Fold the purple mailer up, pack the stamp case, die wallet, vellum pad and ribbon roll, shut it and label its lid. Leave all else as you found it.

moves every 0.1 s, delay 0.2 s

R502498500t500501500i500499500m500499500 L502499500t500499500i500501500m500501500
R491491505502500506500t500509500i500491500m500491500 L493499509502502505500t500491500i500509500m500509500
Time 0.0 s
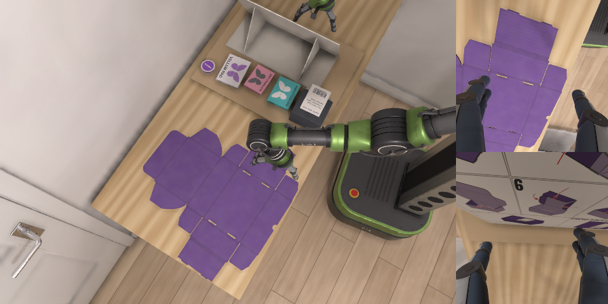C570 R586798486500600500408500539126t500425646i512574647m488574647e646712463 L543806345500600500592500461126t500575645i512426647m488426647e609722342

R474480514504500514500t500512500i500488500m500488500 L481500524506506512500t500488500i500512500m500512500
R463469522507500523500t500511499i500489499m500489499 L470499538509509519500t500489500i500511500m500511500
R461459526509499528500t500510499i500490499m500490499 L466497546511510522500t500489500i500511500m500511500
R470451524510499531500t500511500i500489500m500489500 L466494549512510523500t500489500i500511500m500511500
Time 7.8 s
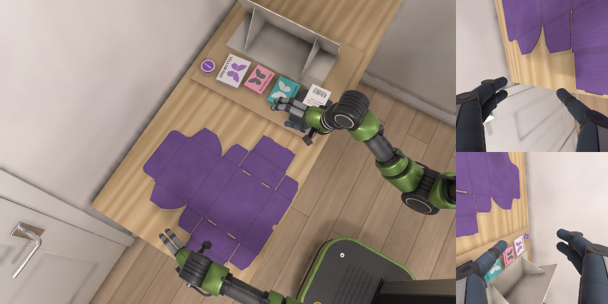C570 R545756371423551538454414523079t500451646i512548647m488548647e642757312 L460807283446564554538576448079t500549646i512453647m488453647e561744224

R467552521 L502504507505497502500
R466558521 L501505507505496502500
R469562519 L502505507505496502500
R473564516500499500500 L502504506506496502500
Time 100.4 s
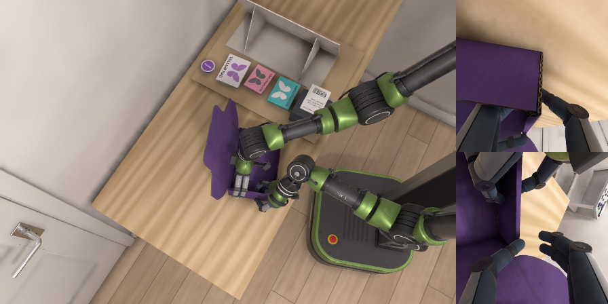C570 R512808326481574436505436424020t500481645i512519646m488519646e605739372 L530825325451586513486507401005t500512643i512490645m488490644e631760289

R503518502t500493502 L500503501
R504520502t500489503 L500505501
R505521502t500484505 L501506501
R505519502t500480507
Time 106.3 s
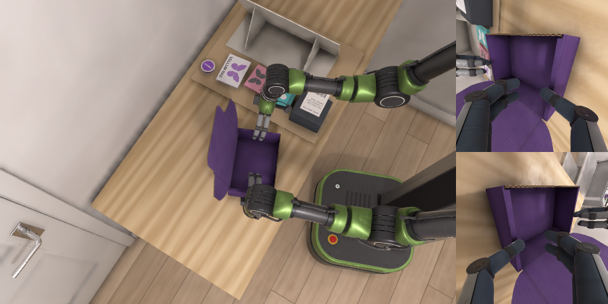C570 R531809379478575437494435424030t500480642i512528646m488528646e627754392 L523809331498575566484565426031t500521643i512472646m488472646e611755288

R501507495t500480505 L502507503t500517505
R501504495t500477505 L502504503t500520505
R501501495t500475505 L502501503t500522505
R501499496t500474505 L502498503t500523505
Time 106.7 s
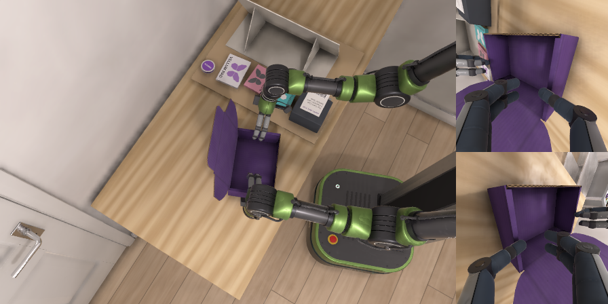C570 R531809379478575438494435424029t500482642i512528646m488528646e627754392 L523809330498575566484565426030t500519642i512472646m488472646e611755288

R501497498t500474504 L502497502t500523504
R501496499t500475503 L502495501t500522503
R501494500t500477502 L501494500t500520502
R502489501 L501489499
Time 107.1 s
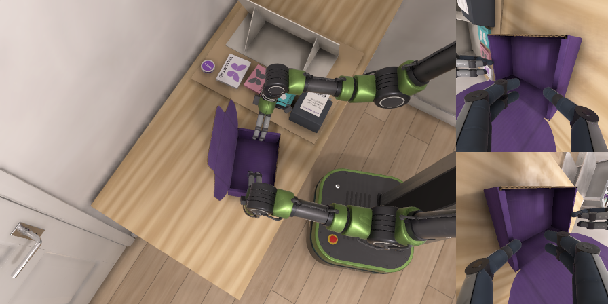C570 R531807378478575437493435425038t500473645i512528646m488528646e627754392 L524807331498575567484566426038t500528646i512472646m488472646e611756288

R502476499t500481501 L502476500
R501465497t500486501 L502464503t500510500
R501468495t500503500 L502467504t500496499
R501480497t500515499 Lt500487498
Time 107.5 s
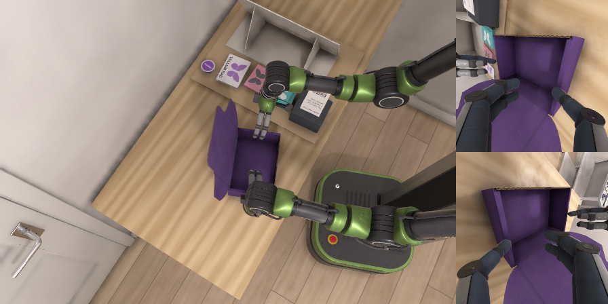C570 R531802377479575437493434425056t500454647i512528646m488528646e628755392 L524802332498574567485566426055t500544648i512472646m488472646e611756288

Rt500516498 Lt500486498
Rt500511498
L501499500
Lt500498500
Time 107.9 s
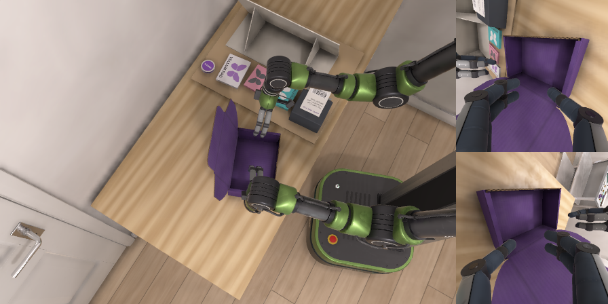C570 R531795376478575437493434425043t500467646i512528646m488528646e627754392 L524795332498575567485566426043t500532646i512472646m488472646e611755288

R506505511504503498500t500492500i500510500m500510500
R515513530512508496500t500483500i500518500m500518500
R525521547519512494500t500476500i500524500m500525500
R531524556523514493500t500474500i500526500m500527500
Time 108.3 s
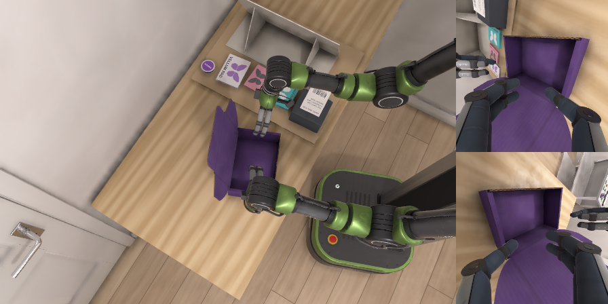C570 R531796378478576439491436423050t500466646i512533646m488532647e627754392 L524795332498574567485566426040t500529646i512472646m488472646e611755288

R534523559524514492500t500475500i500527500m500522500
R535522560525514492500t500479499i500522499m500517500
R536520560525514492500t500487499i500513499m500513499
R537520560524513492500
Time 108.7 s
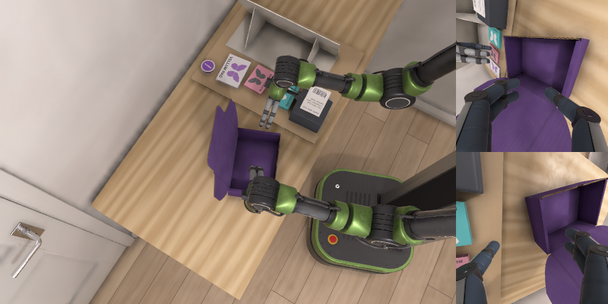C570 R541804398477591464474459413113t500434646i512566647m488563647e634757392 L524795333498574567485566426040t500529646i512472646m488472646e611755288

R536520560523512493500
R534522560522511493500m500502500
R527520549518508494500
R517513531512505496500
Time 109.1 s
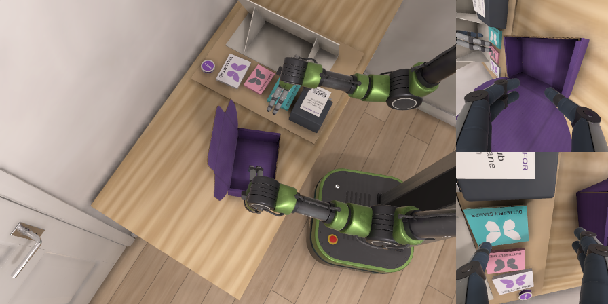C570 R553812419482598493458486410126t500425645i512574646m488573646e640759393 L524795332498574567485566426040t500529646i512472646m488472646e611755288

hold
R503501503502501500500
hold
hold
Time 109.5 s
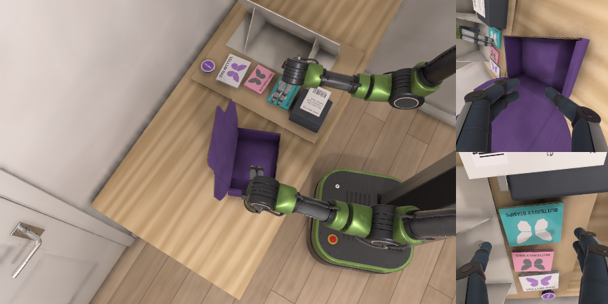C570 R558816430487599507452500412126t500424645i512574646m488574646e642759393 L524795333498575567485566426040t500529646i512472646m488472646e611755288

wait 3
R501500499
hold
hold
R501510499
R500520500
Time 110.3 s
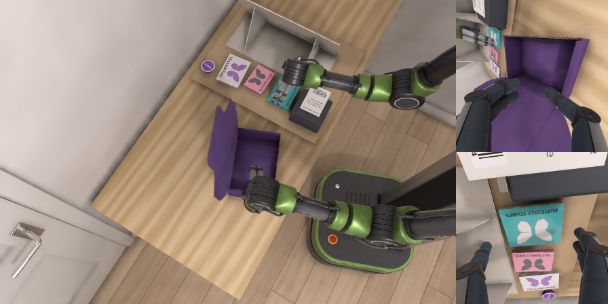C570 R558816430486599507452500412126t500425645i512574646m488574646e642759393 L524795333498574567485566426040t500529646i512472646m488472646e611755288

R500525500
R500523500
R501520500
R501517500
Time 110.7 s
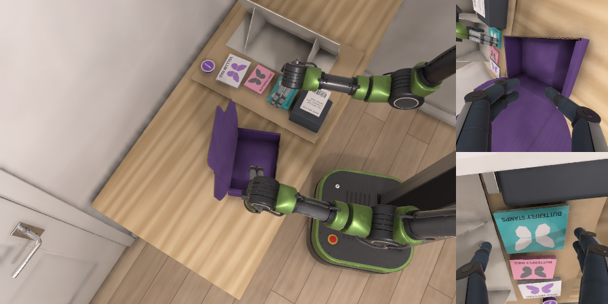C570 R558823430486599507452500412126t500425645i512574646m488574646e642759393 L524795333498575567485566426040t500529646i512472646m488472646e611755288

R501512500
hold
hold
hold
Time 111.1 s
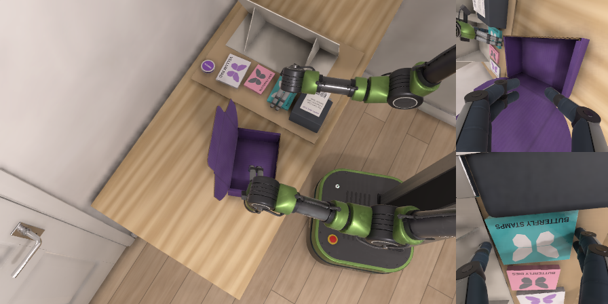C570 R558828430486599507452500412126t500424645i512574646m488574646e641759393 L524795333498575567485566426040t500529646i512472646m488472646e611755288

Rt500502501
Rt500505501i500496500m500496500
Rt500514501i500487500m500488500
R501500499i500487501m500488500
Rt500504501i500497501m500499500
Rt500507503i500495502m500495502
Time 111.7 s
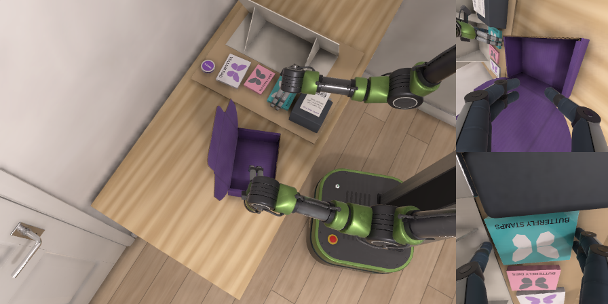C570 R558828430486599508452500412125t500428645i512571646m488569647e641759393 L524795333498574567485566426040t500529646i512472646m488472646e611755288

Rt500513504i500491503m500489503
Rt500518504i500487503m500486503
hold
Rt500517503i500487503m500486503
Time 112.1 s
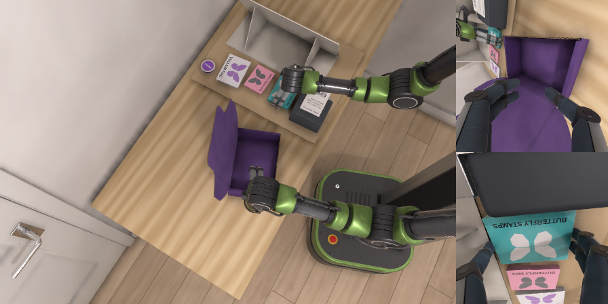C570 R558828430486599508452500412116t500432646i512566647m488566647e641759393 L524795332498574567485566426040t500529646i512472646m488472646e611755288

hold
hold
hold
hold
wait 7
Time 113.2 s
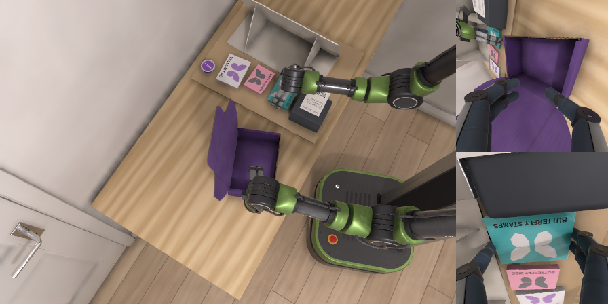C570 R558828430486599508452500412115t500433646i512566647m488566647e641759393 L524795332498574567485566426040t500529646i512472646m488472646e611755288

hold
hold
hold
hold
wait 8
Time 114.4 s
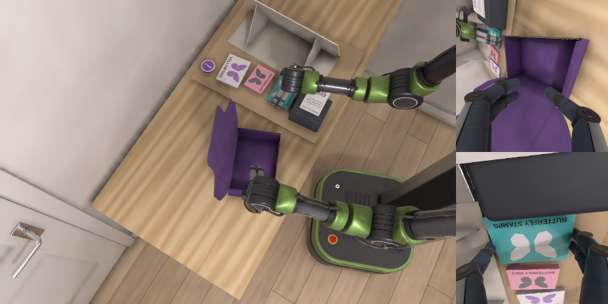C570 R558828430486599508452500412115t500433646i512566647m488566647e641759393 L524795332498574567485566426040t500529646i512472646m488472646e611755288

hold
hold
hold
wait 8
Ri500488502m500485503
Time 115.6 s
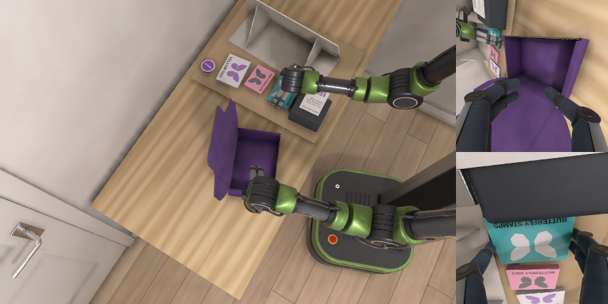C570 R558828430486599508452500412115t500433646i512566647m488566647e641759393 L524795332498574567485566426040t500529646i512472646m488472646e611755288

hold
hold
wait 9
R501492500
R501482500
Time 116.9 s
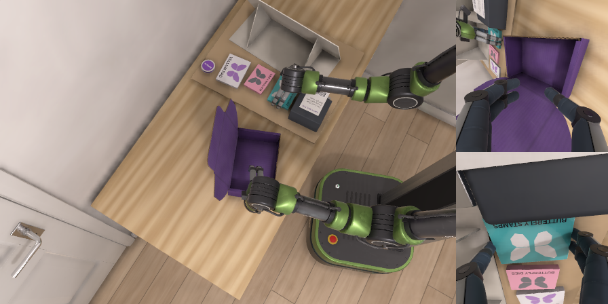C570 R558828430486599508452500412115t500433646i512566647m488565647e641759393 L524795332498574567485566426040t500529646i512472646m488472646e611755288

R500473500
R501470500
R498470500 L505496502501502504500
R496471501 L509492505502505507500
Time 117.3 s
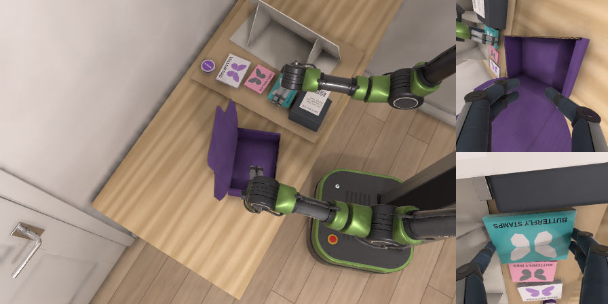C570 R558822430486599507452500412115t500433646i512566647m488565647e642759393 L524795333498575567485566426040t500529646i512472646m488472646e611755288

R496472500 L512490507502507509500
R499472499501500500500 L513489507502507510500
R504472496 L513489507502507511500
R509473494 L513489507502507511500
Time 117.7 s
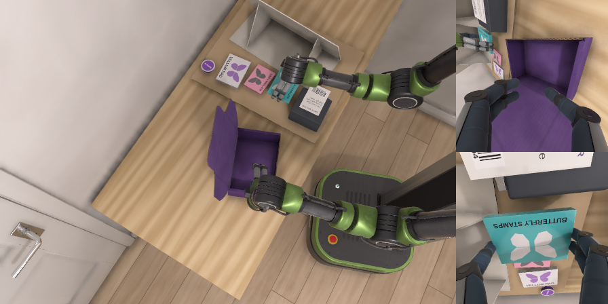C570 R557813430486599508452500412115t500433646i512566647m488566647e641759393 L526793334496573568476565428040t500529646i512472646m488472646e614757288

R513476492 L513489507502508511500
R517478491 L512489507502508510500
R520481490500500499500 L513489506502507510500
R522483491 L512487505502506509500
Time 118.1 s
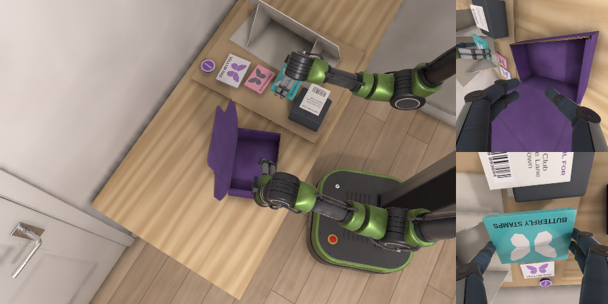C570 R559804428486599508452501412115t500433646i512566647m488566647e643759393 L530789337493571570461563432040t500529646i512472646m488472646e621759287

R524486492 L513487504502506509500
R525488492 L513487504502506509500
R527490494 L513487504501506509500
R527493496 L513487505501505509500
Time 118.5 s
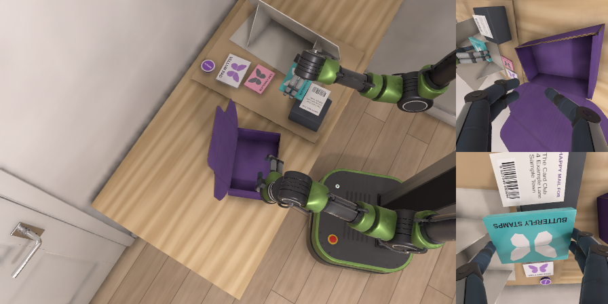C570 R567798425487599508452501412115t500433646i512566647m488566647e649760391 L534785339491569572450559437040t500529646i512472646m488472646e627760286

R525500502 L512487505501505509500
R521506506499500500500 L512488504502505508500
R514506507 L508491502501504506500
L505495501
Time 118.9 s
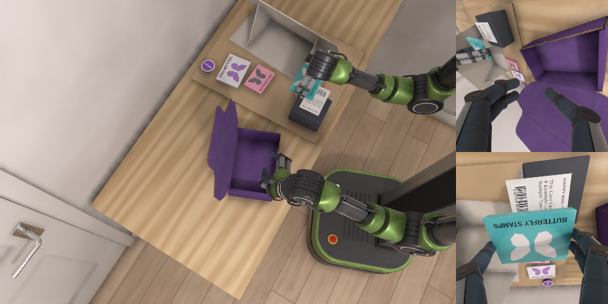C570 R575797425487599508452501412115t500433646i512566647m488566647e657761390 L538781341488567573440554441040t500529646i512472646m488472646e632761284

hold
hold
hold
B501502503
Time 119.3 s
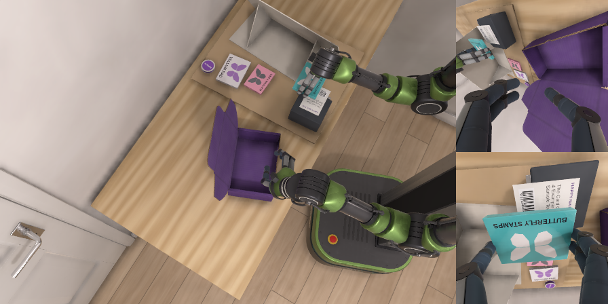C570 R578798426487599507452500412115t500433646i512566647m488566647e660762390 L540779341488566574436552443040t500529646i512472646m488472646e635761283

B503507514
Rt500516503i500489502m500484503 B505515530
B508523545
B510529556
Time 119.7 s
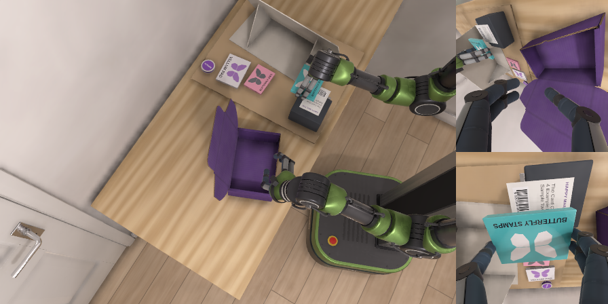C570 R574798422486599507455500411115t500433646i512566647m488565647e658762388 L539779336486567573438551441040t500529646i512472646m488472646e635761282

B511533565
B512535569
B512535569
R503499501 B511533566
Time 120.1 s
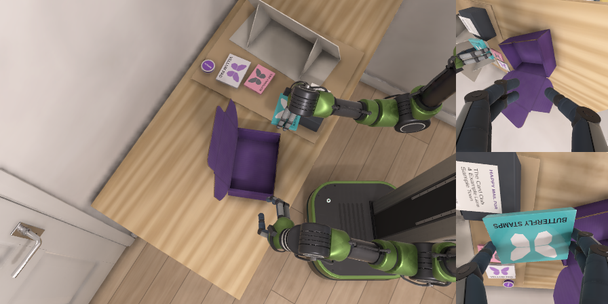C570 R553798390486599505471500404115t500433646i512566647m488565647e643762374 L533780299473566570449552431040t500529646i512472646m488472646e638761265

B509529559
L502499501500500500500 B508523548
L501499502 B506517534
B503509518
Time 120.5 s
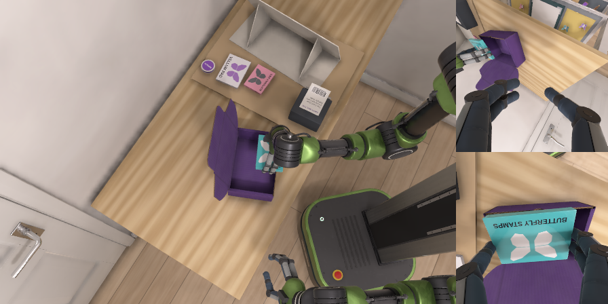C570 R538798353485599502490501401115t500433646i512566647m488565647e628762354 L535779260460566564463552423040t500529646i512472646m488472646e645761246

hold
hold
hold
hold
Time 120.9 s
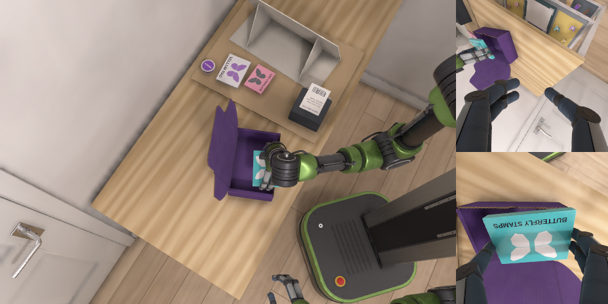C570 R535798343485599501495501400115t500433646i512566647m488565647e625762346 L537779250457566562467552421040t500529646i512472646m488472646e648761240

hold
hold
hold
hold
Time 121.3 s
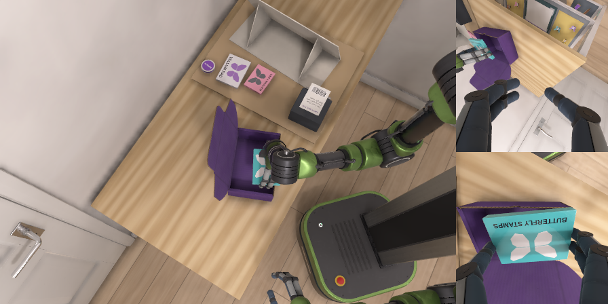C570 R535798344485599501494500400115t500433646i512566647m488565647e625762347 L537779251457566562467552421040t500529646i512472646m488472646e648761240

hold
R491507511500503500500
R481515521500505500500
R473521529500507500500
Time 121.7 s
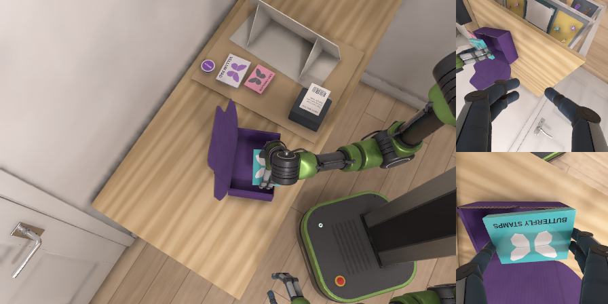C570 R535798344485599501494500400115t500433646i512566647m488565647e625762346 L537779251457566562467552421040t500529646i512472646m488472646e648761240

R474521530500507501500
R482515523500506501500
hold
hold
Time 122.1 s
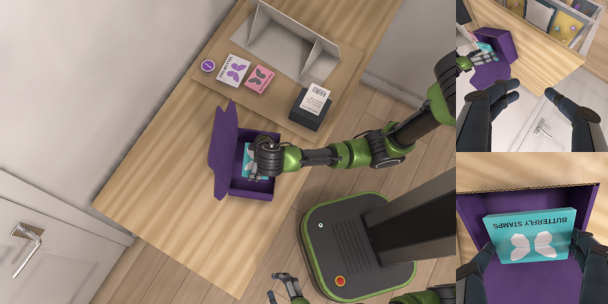C570 R526805353485599502487500401115t500433646i512566647m488565647e618761346 L537780251457566562467552421040t500529646i512472646m488472646e648761240

hold
hold
hold
hold
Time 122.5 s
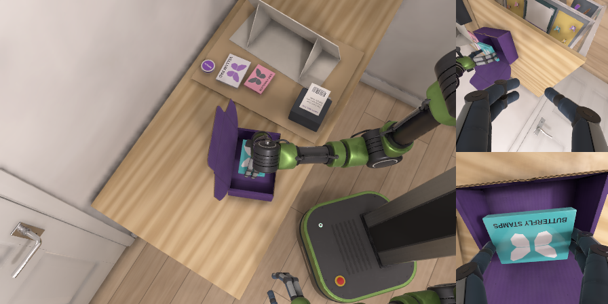C570 R525807355485599502485500401115t500433646i512566647m488565647e616761346 L537779251457566562467552421040t500529646i512472646m488472646e648761240

hold
R500499499
hold
hold
hold
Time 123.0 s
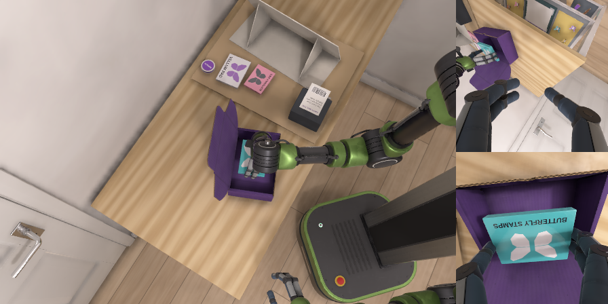C570 R525807355485599502485500401115t500433646i512566647m488565647e616761346 L537779251457566562467552421040t500529646i512472646m488472646e648761240

R502513501
R503528501
R505539501
R505541501
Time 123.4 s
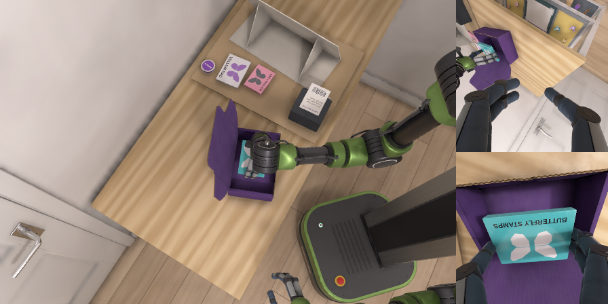C570 R525807355484599502485500401115t500433646i512566647m488565647e616761346 L537779251457566562467552421040t500529646i512472646m488472646e648761240

R504537501
R503532501
R502526501
R502520500
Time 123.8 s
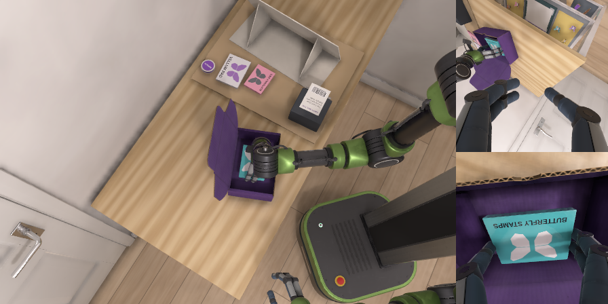C570 R526821355485599502485500401115t500433646i512566647m488565647e618761346 L537779251457566562467552421040t500529646i512472646m488472646e648761240

R502512500
hold
hold
Ri500490502m500483503
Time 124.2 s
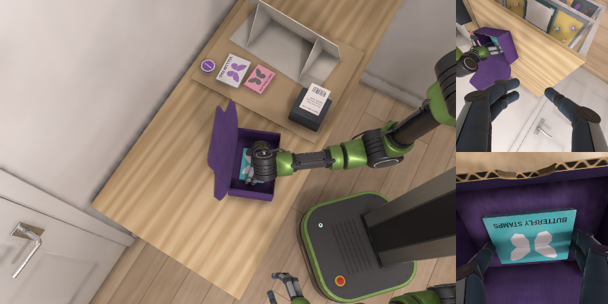C570 R526829356485599502485500401115t500433646i512566647m488565647e617761346 L537779251457566562467552421040t500529646i512472646m488472646e648761240

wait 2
Rt500508502i500495501m500491502
Rt500501500i500499500m500500501
Rt500499500i500501500m500502500
Rt500497500i500503500m500502500
Rt500496500i500504500m500503500
Rt500495500i500506500m500505500
Rt500496500i500505500
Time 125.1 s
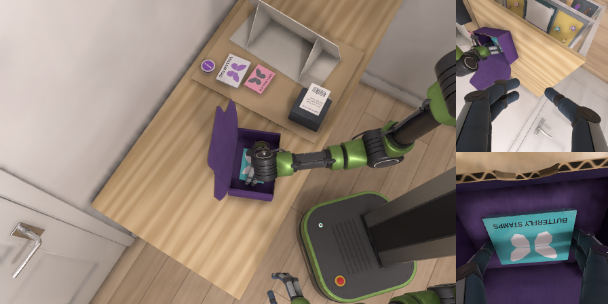C570 R526829356485599502485500401121t500430646i512569646m488568647e617761346 L537779251457566562467552421040t500529646i512472646m488472646e648761240

Ri500502500
Rt500499500m500501499
hold
hold
Rm500501500
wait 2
R500484500t500502501i500498501m500498501
R500468500t500507503i500494502m500494502
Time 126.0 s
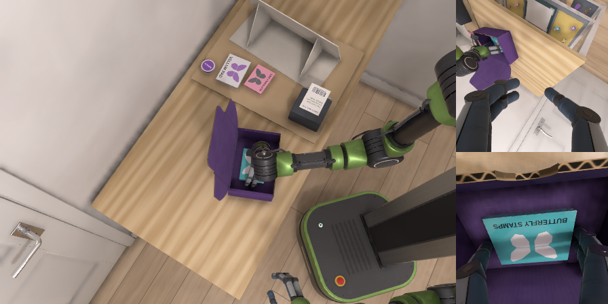C570 R526829356485599502485500401126t500425645i512574646m488574646e617761346 L537779251457566562467552421040t500529646i512472646m488472646e648761240

R501456500t500502501i500498501m500498501
R502453500t500507502i500494502m500495502
R501453500t500512503i500491503m500491503
R501453503t500514503i500489503m500489503
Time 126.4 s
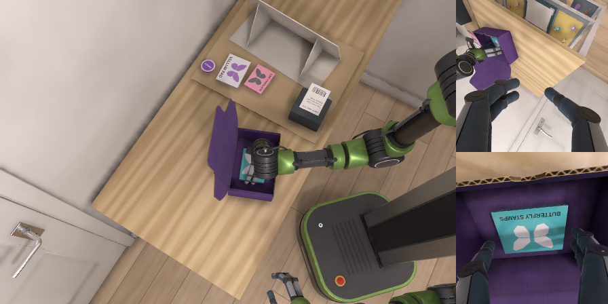C570 R526821356484599502485500401124t500429647i512570648m488571648e618761346 L537779251457566562467552421040t500529646i512472646m488472646e648761240

R501455519501502500500t500511502i500491502m500491502
R502457538501504499500t500490496i500507497m500508497
R505463554501507499500t500495498i500504498m500504498
R509469562501508499500t500487496i500510497m500509497
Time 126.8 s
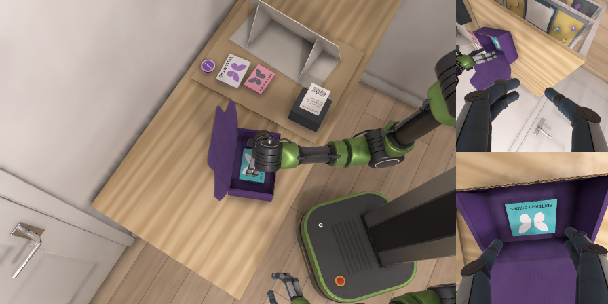C570 R526805357484599503484500401101t500443650i512560651m488561651e618761346 L537779251457566562467552421040t500529646i512472646m488472646e648761240

R514479566501509499500i500506498m500505498
R517488568501509499500m500504498
R519499568501509500500
R519508567501509500500
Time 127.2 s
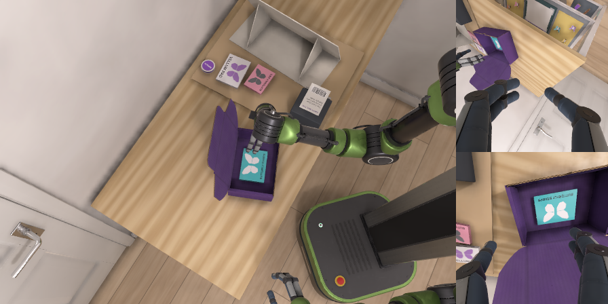C570 R528794377486599504476501403121t500430647i512569648m488569648e616761349 L537779251457566562467552421040t500529646i512472646m488472646e648761240

R518517566501509500500
R516524565501509500500
R513530563500509500500
R510533562500509501500
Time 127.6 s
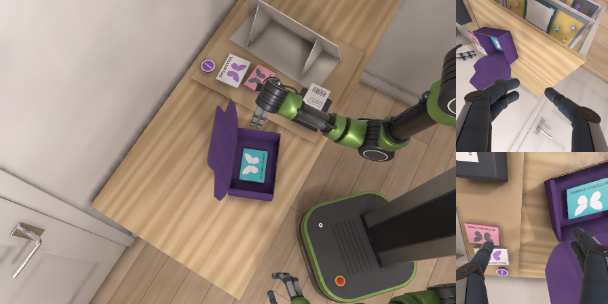C570 R534796400487599506466501406125t500428646i512571647m488571647e615761352 L537779251457566562467552421040t500529646i512472646m488472646e648761240

R505534562500510501500
R501533563500510501500
R497529565500510501500
R495524563501509501500
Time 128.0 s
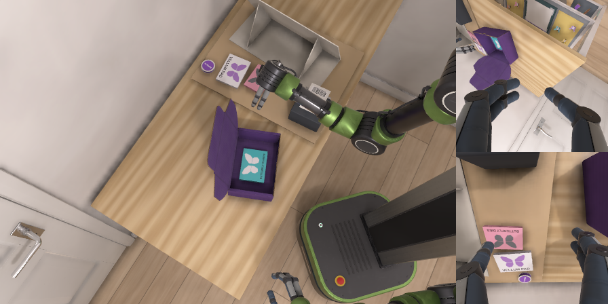C570 R538807422487599506456500410125t500428646i512571647m488571647e611759358 L537779251457566562467552421040t500529646i512472646m488472646e648761240

R496515546
hold
R499501507
hold
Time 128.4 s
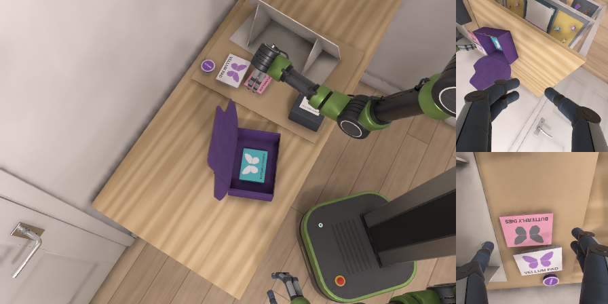C570 R536815443487599507447500415125t500428646i512571647m488571647e601755370 L537779251457566562467552421040t500529646i512472646m488472646e648761240

hold
hold
hold
R499511500500501500500t500499500i500501500m500501500
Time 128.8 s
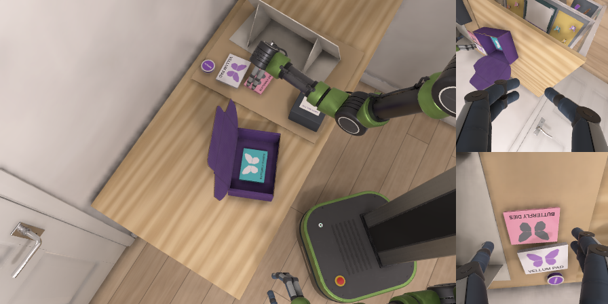C570 R536816445487599508446500416125t500428646i512571647m488571647e600754371 L537779251457566562467552421040t500529646i512472646m488472646e648761240

R499521500
R499525500m500501500
R499523500
R500520499
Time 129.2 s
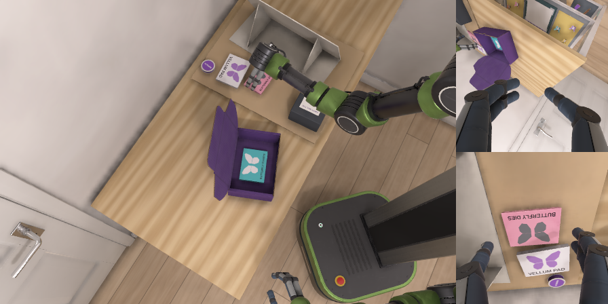C570 R535819445487599508446500416126t500427646i512572647m488572647e599754371 L537779251457566562467552421040t500529646i512472646m488472646e648761240

R501517499
R501511499
hold
R501501500
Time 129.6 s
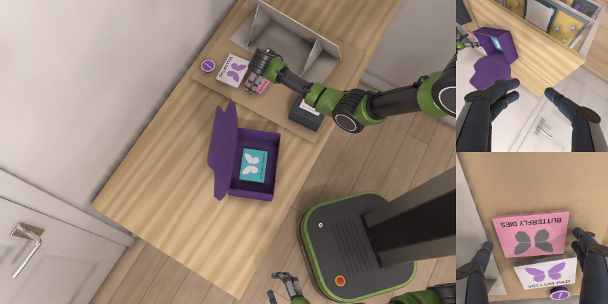C570 R535827445487599508446500416126t500427646i512572647m488572647e598753372 L537779251457566562467552421040t500529646i512472646m488472646e648761240

hold
hold
hold
Rt500503500i500497500m500497500
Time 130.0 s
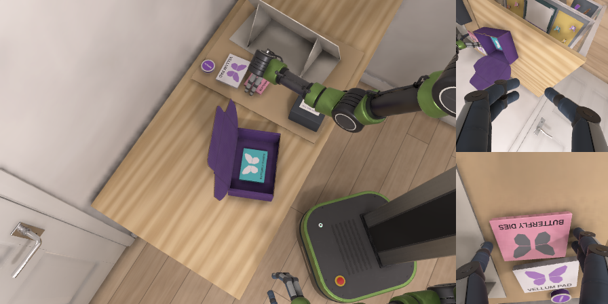C570 R535828445487599508446500416126t500427646i512573647m488572647e598753373 L537779251457566562467552421040t500529646i512472646m488472646e648761240

Rt500511500i500489500m500489500
Rt500512500i500487500m500488500
Rt500513501i500486501m500489500
Rt500501500i500495501m500499500
Rt500505501i500494502m500495501
